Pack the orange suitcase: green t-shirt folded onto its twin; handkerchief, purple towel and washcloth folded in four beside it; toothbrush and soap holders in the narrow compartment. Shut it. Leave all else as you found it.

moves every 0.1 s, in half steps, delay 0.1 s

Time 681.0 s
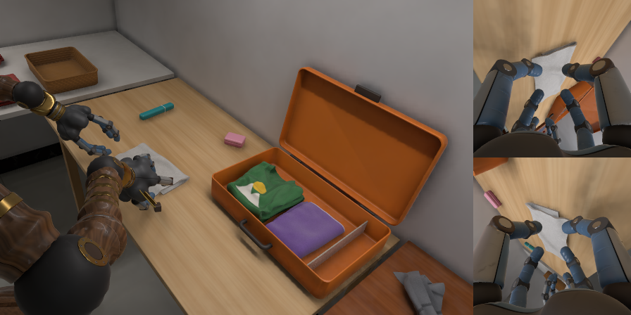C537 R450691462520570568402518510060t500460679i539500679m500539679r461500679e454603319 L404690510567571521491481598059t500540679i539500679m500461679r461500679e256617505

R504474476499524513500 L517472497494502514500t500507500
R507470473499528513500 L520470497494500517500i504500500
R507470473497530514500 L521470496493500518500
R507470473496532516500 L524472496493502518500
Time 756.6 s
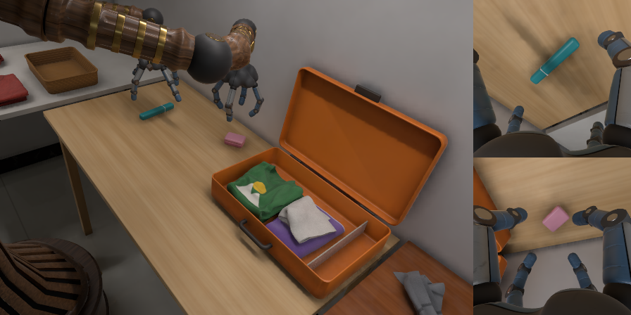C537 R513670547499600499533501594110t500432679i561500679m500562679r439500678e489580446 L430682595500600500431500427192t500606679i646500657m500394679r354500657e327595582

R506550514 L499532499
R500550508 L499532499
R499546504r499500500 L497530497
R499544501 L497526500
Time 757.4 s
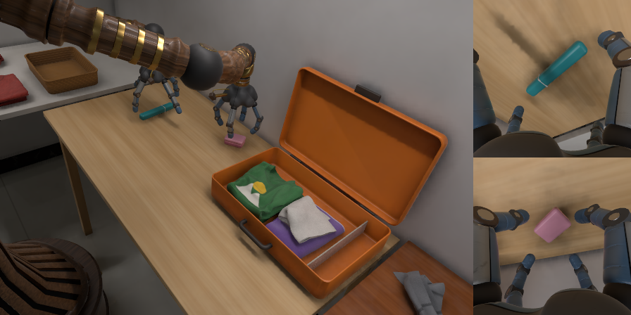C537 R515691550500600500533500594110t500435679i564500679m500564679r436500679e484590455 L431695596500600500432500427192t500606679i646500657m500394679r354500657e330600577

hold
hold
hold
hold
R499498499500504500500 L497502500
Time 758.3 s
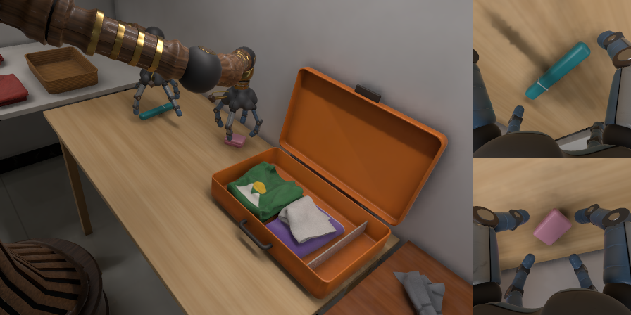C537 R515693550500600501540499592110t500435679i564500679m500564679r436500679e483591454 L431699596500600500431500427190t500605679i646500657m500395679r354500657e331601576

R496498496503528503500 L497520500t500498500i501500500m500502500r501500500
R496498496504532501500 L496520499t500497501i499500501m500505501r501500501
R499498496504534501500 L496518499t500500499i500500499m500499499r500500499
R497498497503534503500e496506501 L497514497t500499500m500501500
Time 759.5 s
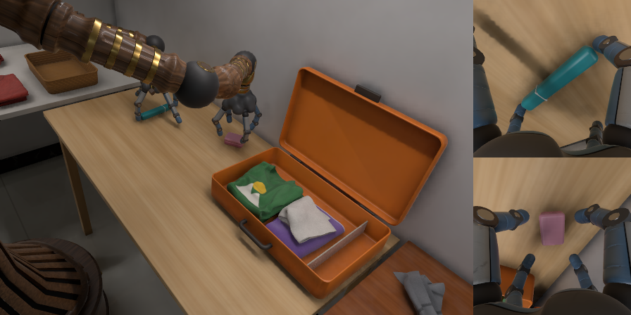C537 R515693549498600509593498537110t500435679i564500679m500564679r436500679e482597446 L431706596500600500431500427172t500596679i645500658m500405679r355500659e333604573

R496496496504534501500 Lt500497500m500504500
R499498496501532501500e496506501 Lt500501500m500501500
R496500499501530501500 Lt500496501i499500501m500509501r501500501
R496498499503526500500 Lt500490502i495500505m500517502r505500504
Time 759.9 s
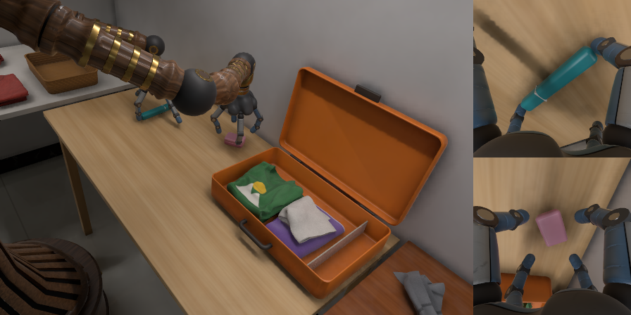C537 R515693548500599512599499511110t500435679i564500679m500564679r436500679e481600443 L431706596500600500431500427168t500594679i645500658m500407679r355500659e333604573

R496498496503522500500 Lt500486502i491500508m500520502r509500507
R497496497501516501500 Li491500507r508500507
R499496499501512501500 Lt500485501i492500506m500520501r508500506
Li492500506r508500506
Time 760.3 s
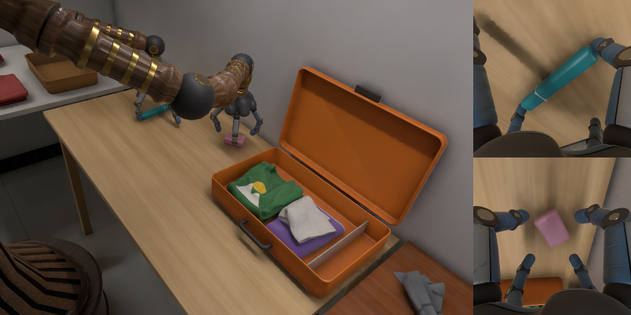C537 R515693548501599513600500493110t500435679i564500679m500564679r436500679e481602441 L431706596500600500431500427165t500593680i638500665m500409679r363500665e333604573

Li492500505m500521501r508500505
R496498499 Li493500505r507500505
hold
Ri501500500r499500500 Li496500502r504500502
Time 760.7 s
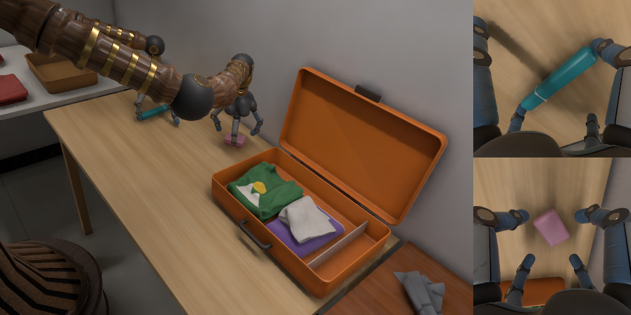C537 R515693548501599514600500491110t500435679i564500679m500565679r436500679e480603441 L431706596500600500431500427164t500593679i628500671m500409679r372500671e333604573

Rt500493502i512500501m500507502r488500502 Li501500499r499500499
Rt500481504i535500501m500521504r466500501
Rt500467503i561500490m500535502r435500488 Li498500501r502500501
Rt500465498i564500480m500536498r442500484
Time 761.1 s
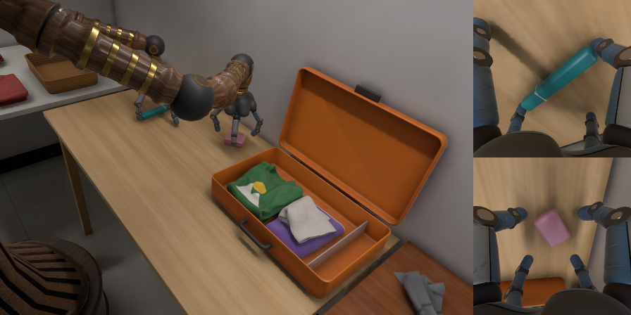C537 R515694548501599514600500491126t500427681i578500681m500573681r422500681e480603441 L431706596500600500431500427164t500593679i627500672m500409679r373500672e333604573

Rt500478497i546500478m500525496r461500484
Rt500488497i523500485r478500486 Li497500502r503500501
Rt500493499i509500493r488500490
Rt500495499 Lr503500501
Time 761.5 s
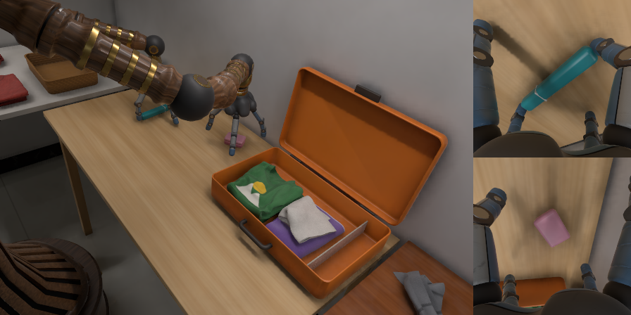C537 R514693548501599514600500491195t500393680i642500660m500608679r361500663e480603441 L431706596500600500431500427164t500593679i623500674m500409679r377500674e333604573

Rt500507500m500497500 Li500500499r504500502
Rt500514500m500491500 L496494499i501500499r505500502
Rm500488500 L496490499i500500499
Rt500508499m500489500 L497486500i497500501r503500501
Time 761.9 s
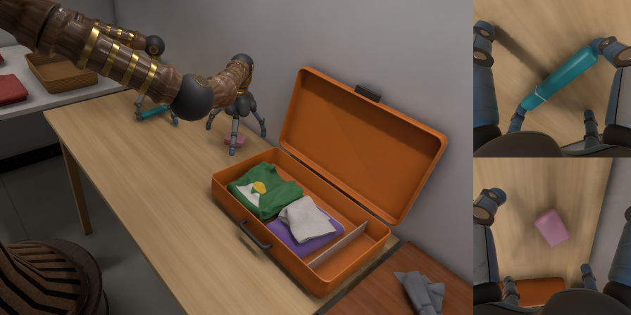C537 R515694548501599514600500491188t500397680i646500658m500605679r360500662e480603441 L431706596500600500432500427164t500593679i622500674m500409679r382500676e333604573

Rt500506500m500489500 L497482500
R497498500t500505500m500489500 L497478497i495500502
R497500500t500505500m500489500 L497476497
R497502500t500506500m500489500 L496474499
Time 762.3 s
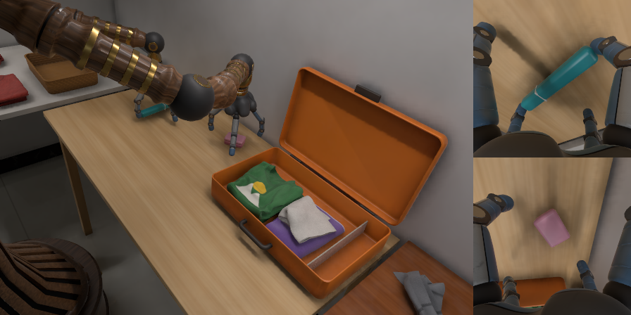C537 R515694548501599514600500491164t500407679i646500658m500590679r360500662e480603441 L431703596500600500431500427164t500593679i619500676m500409679r384500677e332603575

R497504500t500508500m500488500 L497474500
R497504500t500508500m500488500 L499472499
R499506499t500508500m500488500 L496472499
R497506500t500508500m500488500 L496472499e506484506
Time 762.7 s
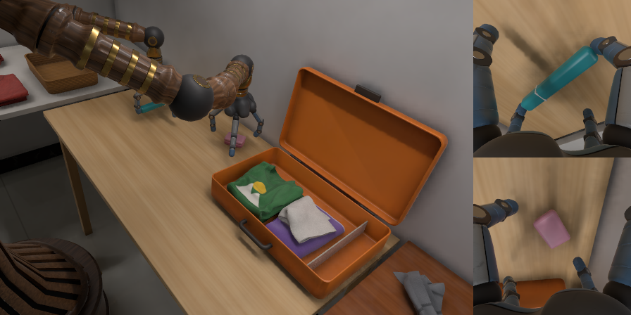C537 R515695548501599514600500491141t500416679i646500658m500576679r360500662e480603442 L431697596500600500432500427164t500593679i617500676m500409679r384500677e330601577

R497508500t500508500m500488500 L499472499
R497508500t500508500m500490500 L499472499
R496508501t500508500m500495500 L496474499
R497506503t500510500m500496500 L496472501
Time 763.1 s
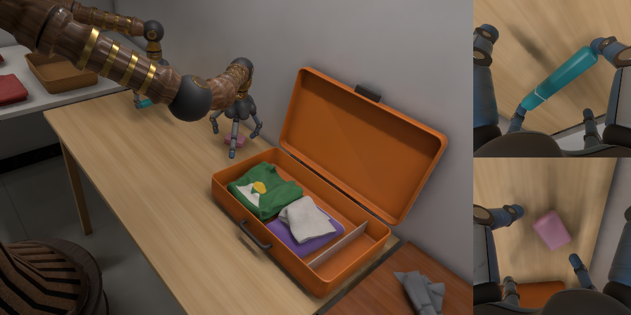C537 R515697548501599514600500491117t500426679i646500658m500562679r360500662e479604442 L431691596500600500431500427164t500593679i617500676m500409679r384500677e329598579

R499506501t500512500m500498500e500498514 L497472500
R497506500t500501500m500496500e500498514 L497472497
R499506499t500504499i497500503m500491498r496500497 L497472497
R497508500t500504500i500501500m500500499r494500495 L496472499
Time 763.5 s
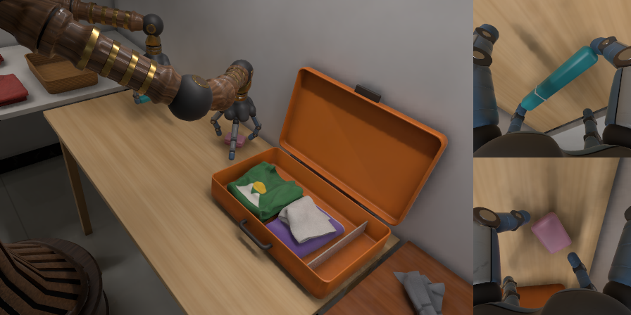C537 R515699549501599514600500491102t500437679i646500658m500559679r360500662e479604443 L430686596500600500432500427164t500593679i617500676m500409679r384500677e328597581

R497508500t500507499i499500501m500496499r496500496 L494474497
R497508500t500503500i501500499m500505501r497500497 L494472497
R497506500 L494472497e503484506
R497506500 L493474499
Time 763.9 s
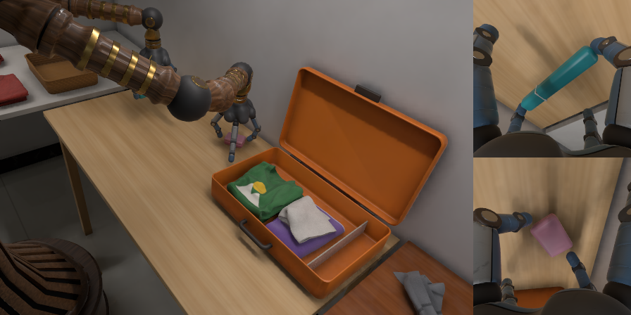C537 R515702549501599514600500491094t500442678i644500660m500555678r355500659e478605444 L430680595500600500431500427164t500593679i617500676m500409679r384500677e327595582

R497506500 L494472497
R497506500 L494472497
R497504500 L494472497
R497502500 L493474496
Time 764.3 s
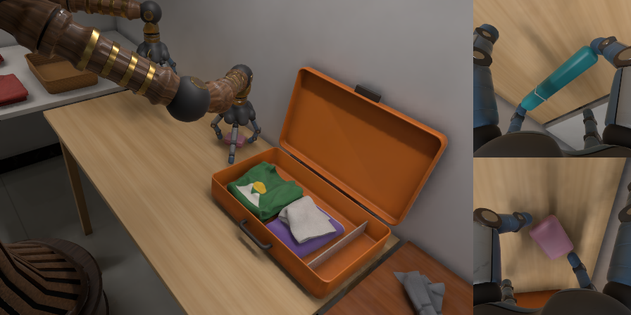C537 R515704550501599514600500491098t500441679i644500660m500559679r354500658e478606445 L429674595500600500431500427164t500593679i617500676m500409679r384500677e325592584

R497500500 L492474497
L492472497
L492472497
L493474496
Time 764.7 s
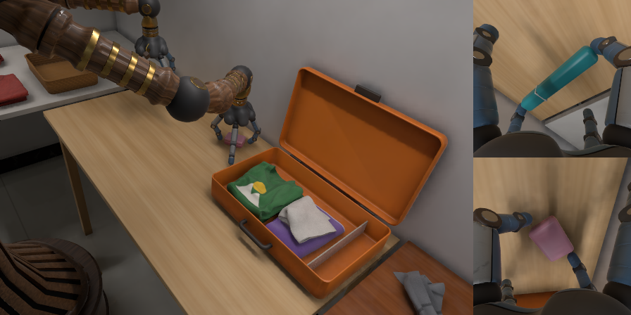C537 R515705550501599514600500491098t500441679i644500660m500559679r354500658e478607445 L428668595500600500431500427164t500593679i617500676m500409679r384500677e324590586

L493476496e504486504
L494480497e503486503
L494482497
L494486497
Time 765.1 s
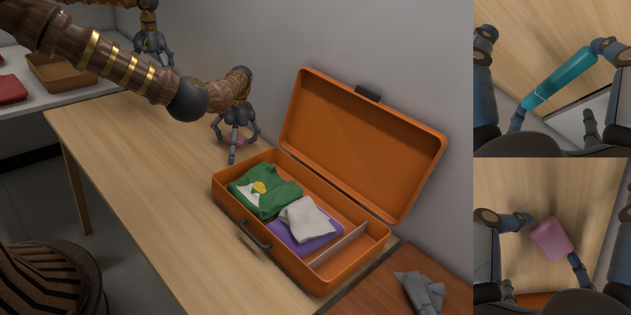C537 R515705550501599514600500491098t500441679i644500660m500559679r354500657e478607445 L427664594500600500432500427164t500593679i617500676m500409679r384500677e322588587

L494490500
L497492500
L497496500
hold
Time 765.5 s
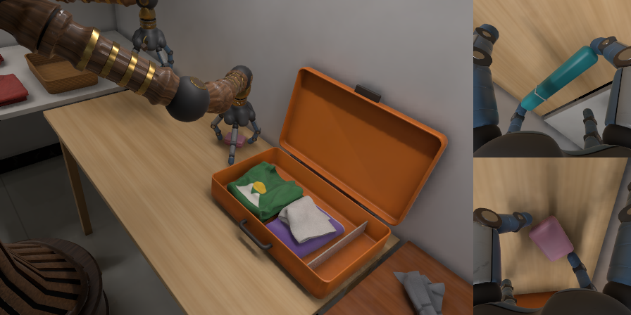C537 R515705550501599514600500491098t500441679i644500660m500559679r354500657e478606445 L427661594500600500431500427164t500593679i617500676m500409679r384500677e322587588

hold
Rt500502500m500497500
Rt500508500m500492500
Rt500512500m500488500
Rt500501500m500498500
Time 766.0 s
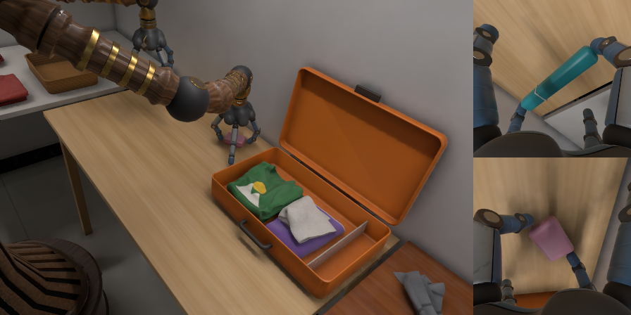C537 R515705550501599514600500491088t500447679i644500660m500554679r354500658e478606445 L427662594500600500431500427164t500593679i617500676m500409679r384500677e322587588

Rt500505499i500500499m500492498r503500502
Rt500504500i502500498m500496500r499500500
Rt500504499i502500498m500495499r500500501
Rt500506498i500500499m500490497r504500504
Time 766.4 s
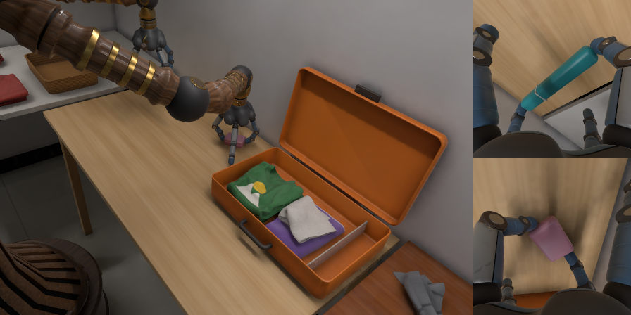C537 R515705550501599514600500491077t500452679i642500661m500548679r355500658e478606445 L427662594500600500431500427164t500593679i617500676m500409679r384500677e322587588

Rt500511496i496500503m500483494r507500506
Ri493500505r510500508
Rt500512497i494500504m500483495r508500506
Ri497500502r505500504
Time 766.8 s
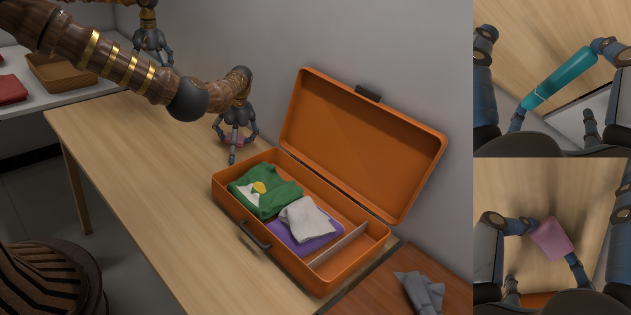C537 R515705550501599514600500491074t500453678i632500669m500546678r366500668e477607445 L427662594500600500431500427164t500593679i617500676m500409679r384500677e322587588

Ri500500499r502500501
Ri502500499r501500500
hold
Rr505500503
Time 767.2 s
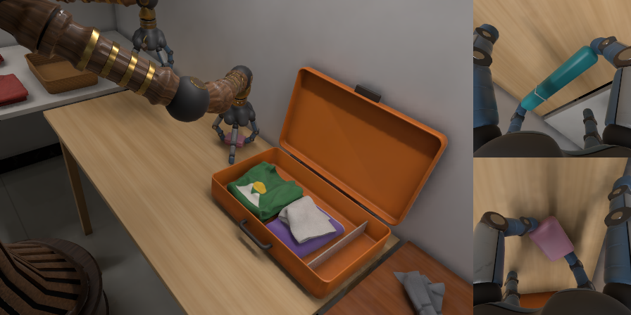C537 R515705550501599514600500491074t500453678i626500673m500547678r371500671e478606445 L427662594500600500431500427164t500593679i617500676m500409679r384500677e322587588

Rr507500504
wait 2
Rr505500502
hold
Rr505500502
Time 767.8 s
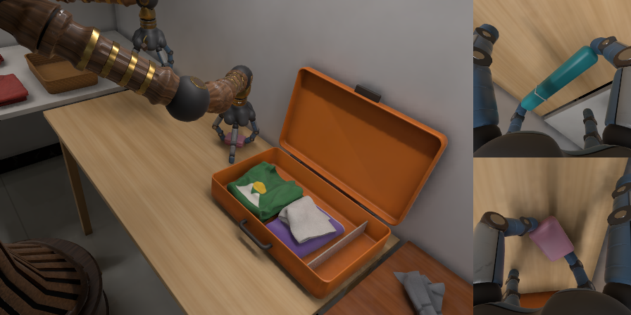C537 R515705550501599513600500491074t500453678i629500671m500547678r378500674e478606446 L427662594500600500431500427164t500593679i617500676m500409679r384500677e322587588

Rr506500503
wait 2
R496488499
R494478497
R493468496
R490458493e511484492
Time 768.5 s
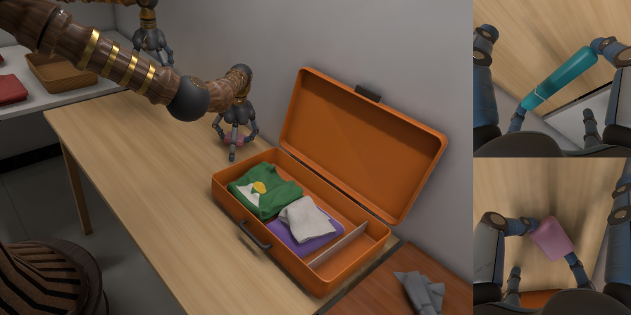C537 R514703549501599513600500491074t500453678i629500671m500547678r383500677e478606445 L427662594500600500431500427164t500593679i617500676m500409679r384500677e322587588

R489450489500496500500e513480487
R487444484500490500500e513480482
R483442477500486500500e514478475
R480438472500484500500e516476473
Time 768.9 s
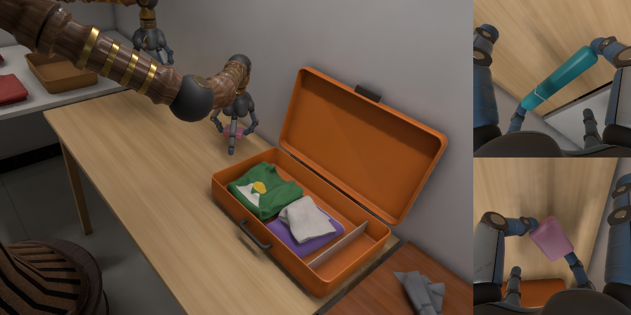C537 R512692547501599514600500494074t500453678i629500671m500547678r383500677e481602439 L427662594500600500431500427164t500593679i617500676m500409679r384500677e322587588

R479438467499482501500
R476442465499482501500
R476448465499482501500
R476454467499482501500
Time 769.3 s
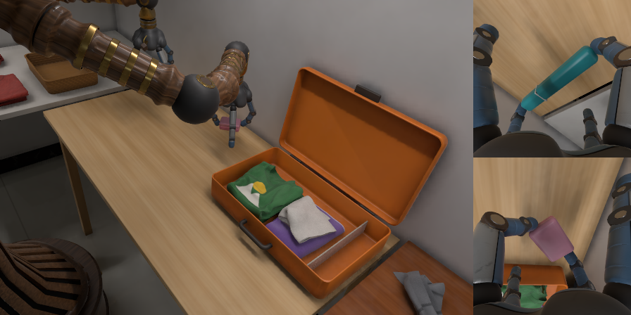C537 R508680540500599514600499507074t500453678i629500671m500547678r384500677e484597429 L427662594500600500431500427164t500593679i617500676m500409679r384500677e322587588

R477460466500480503500e508480475
R477464466500478503500
R479466465499476501500
R479468465499476501500
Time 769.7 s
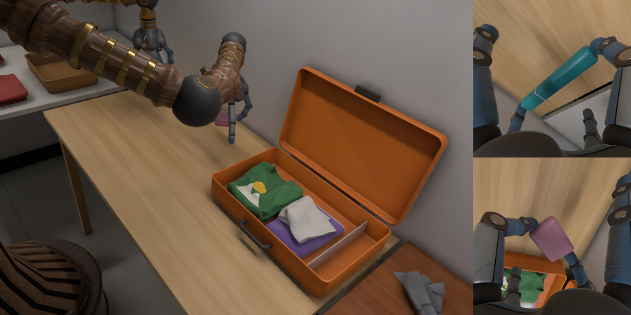C537 R503671533497599514597500523074t500453678i629500671m500547678r384500677e485593420 L427662594500600500431500427164t500593679i617500676m500409679r384500677e322587588

R480470466500478500500m498483494r501500500
R482474465500478500500
R482478465499478501500e504482479
R482482467499480501500
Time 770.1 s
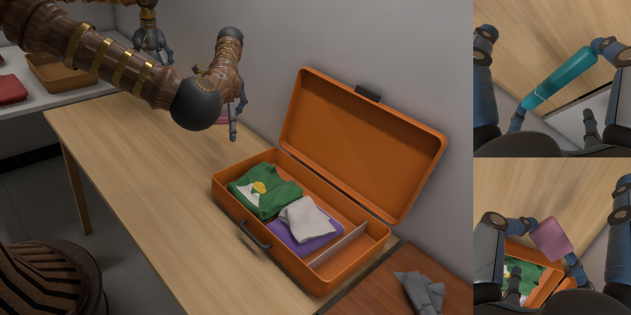C537 R499665525495599513592499540074t500453678i629500671m499547678r385500677e485591412 L427662594500600500431500427164t500593679i617500676m500409679r384500677e322587588

R486486472499484501500m501483495
R487488476499486501500
R489492480500488500500
R490496487500492500500
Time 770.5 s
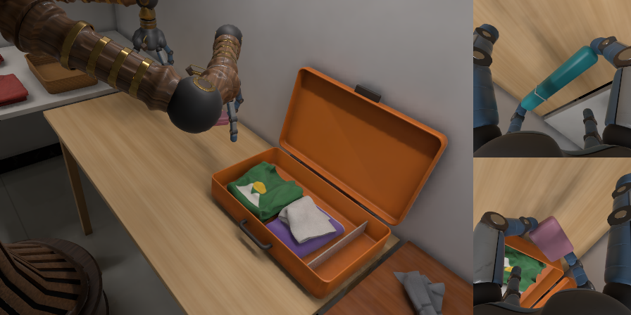C537 R496662519493599512585500552074t500453678i629500671m500547678r385500677e485588407 L427662594500600500431500427164t500593679i617500676m500409679r384500677e322587588

R493496493
hold
hold
hold
R494490508500494500500 L492494503500496500500
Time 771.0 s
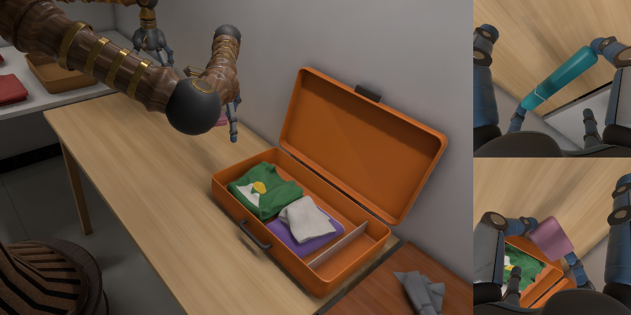C537 R495661517492599512583500555074t500453678i629500671m500547678r385500677e485588405 L427662594500600500431500427164t500593679i617500676m500409679r384500677e322587588

R489480520500488500500 L487490507500490500500
R483468534500484500500 L483488514500484500500
R480460542500482500500e518472552 L477488520500480500500
R477454551500476500500 L473484524500478500500
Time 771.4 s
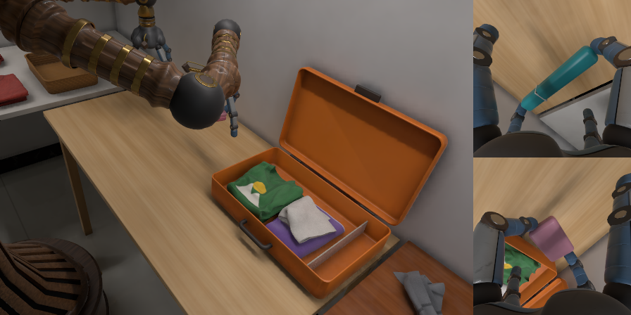C537 R493658521491599511579500562074t500453678i629500671m500547678r385500677e486586410 L425660596500600500437500422164t500593679i617500676m500409679r384500677e320587589

R475448557500474500500 L473482527500476500500
R473446558500474500500 L473482527500474500500
R473448558500472500500 L472482525500472500500e483492509
R473448558501472499500 L472480525500472500500
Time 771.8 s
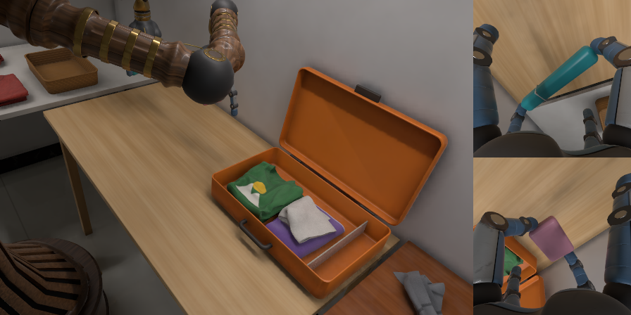C537 R488647534489599509565501576074t500453678i629500671m500547678r385500677e490579423 L420657602500600500453500412164t500593679i617500676m500409679r384500677e315587590

R475448557501474499500 L472480525500474500500
R476452552500476500500e504464569 L473484524500476500500
R480458545500478500500 L477486520500480500500
R483466534501482499500 L483488514500484500500
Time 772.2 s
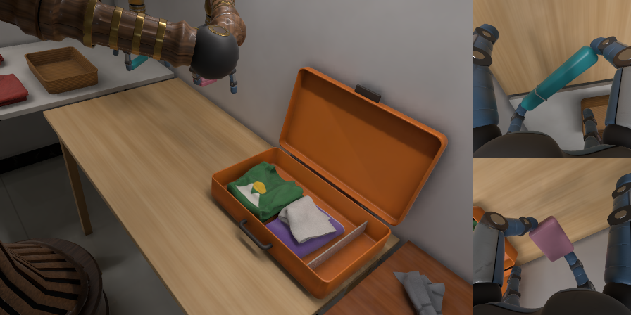C537 R483637547488599506548500588074t500453678i629500671m500547678r385500677e492571437 L414653608500600500472500404164t500593679i617500676m500409679r384500677e310586593

R486476523501488499500 L486490511500488500500
R492486511
hold
Rt500511496m498484494
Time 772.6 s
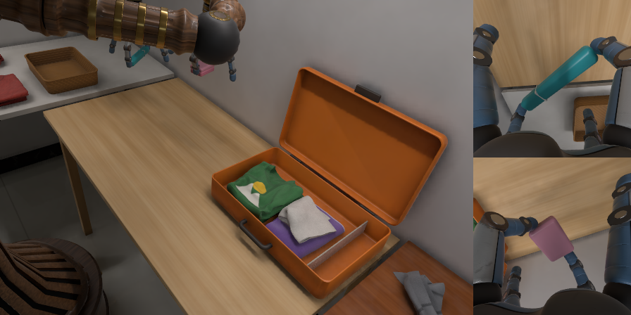C537 R481632552488599505540500592074t500453678i629500671m500547678r385500677e492568444 L412652611500600500481500402164t500593679i617500676m500409679r384500677e308586593

hold
hold
Rm500484494 B500497498
B500491494
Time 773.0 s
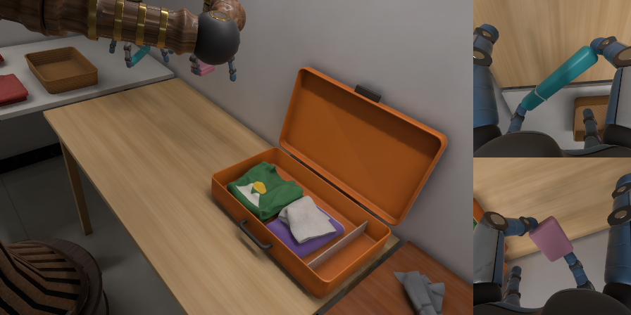C537 R481632552488599506540500592074t500453678i629500671m499546678r385500677e492568444 L412652611500600500481500402164t500593679i617500676m500409679r384500677e308586593

B500485489
B500479484
B500473480
B500468477
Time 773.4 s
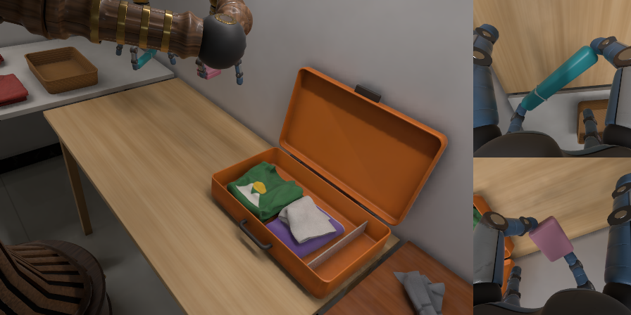C537 R489631544488599506543500590074t500453678i629500671m499546678r385500677e497568435 L422652605500600499478499403164t500593679i617500676m500409679r384500677e318586590

B499463473
B499459469
R497496497501500501500 B499455466
B499451463
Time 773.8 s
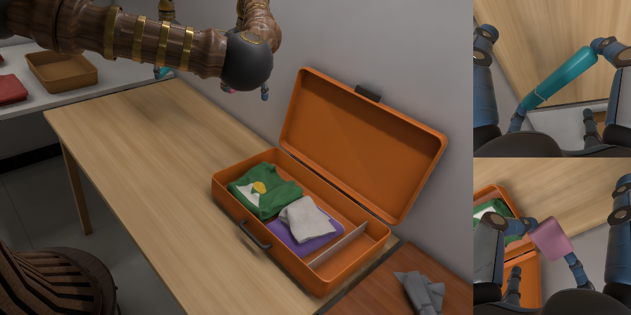C537 R511632521489599507550500587074t500453678i629500671m499546678r385500677e510568411 L449652587500600499470499405164t500593679i617500676m500409679r384500677e344586581

R500498497 B498447460
Rm501484495 B498444458
B498442456
B498440455
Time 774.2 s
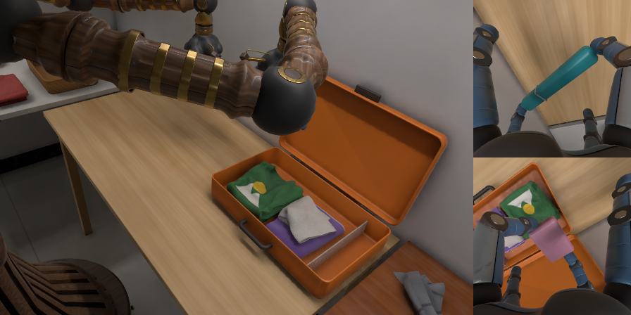C537 R539632484489599509560500580074t500453678i629500671m500546678r385500677e524568375 L485652557500600499458499409164t500593679i617500676m500409679r384500677e380586564

B498439455
L496496501501500499500 B498439455
L496498501 B498440454
B498441455
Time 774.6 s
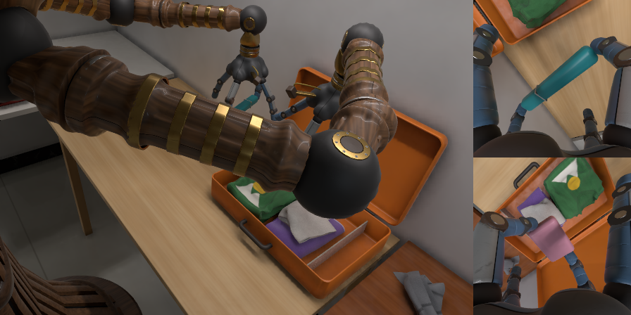C537 R565632437490599510571500570074t500453678i629500671m501547678r385500677e534568332 L522652517500600500446500416164t500593679i617500676m500409679r384500677e419586539

B498442457
B498443458
B499446459
B499450462
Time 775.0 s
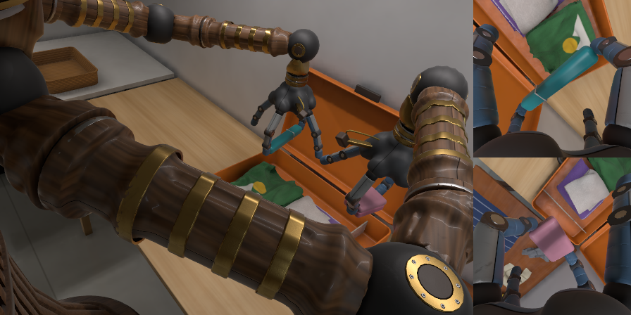C537 R583632389492599512580500560074t500453678i629500671m501547678r385500677e539568289 L552652474500600500435500424164t500593679i617500676m500409679r384500677e453586510

B499454465
B499457468
Rm498484495 B499462472
B499467475
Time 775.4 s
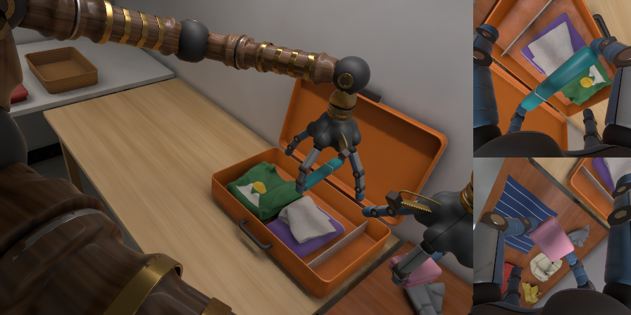C537 R593632349493599513586500551074t500453678i629500671m501547678r385500677e538568254 L571652437500600500427500432164t500593679i617500676m500409679r384500677e477586484

B500472479
B500478484
R497498506497500500500 B500484488
Rm501483495 B500490492
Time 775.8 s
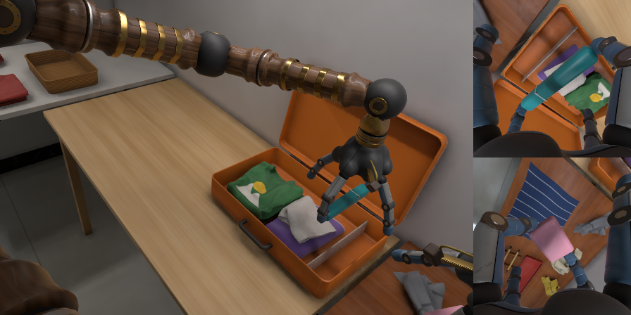C537 R597632324494599513589500545074t500453678i629500671m499547678r385500677e536568234 L581652413500600500423500437164t500593679i617500676m500409679r384500677e490587466

hold
R496496501
hold
hold
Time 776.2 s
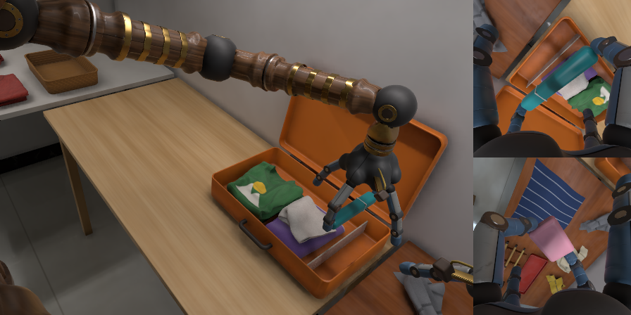C537 R598631319494599512590500544074t500453678i629500671m500547678r385500677e536568230 L583652409500600500422500438164t500593679i617500676m500409679r384500677e493587463

hold
L499498499
R496506501e506510508 L496506501e503508494
R496518504e506524508 L496520504e503522494
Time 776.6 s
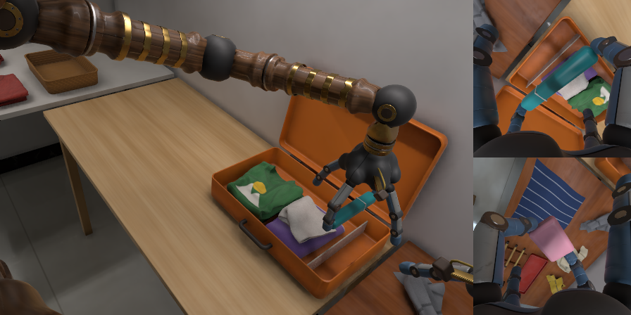C537 R598632319494599512590500544074t500453678i629500671m500547678r385500677e535568230 L583652408500600500422500438164t500593679i617500676m500409679r384500677e493586463

R496534504e506538508 L497536503e504536493
R499546501e504546507 L499546501e504544493
R499550501e504550507 L497550500e504546493
R497542500e504546507 L497544500e504544493
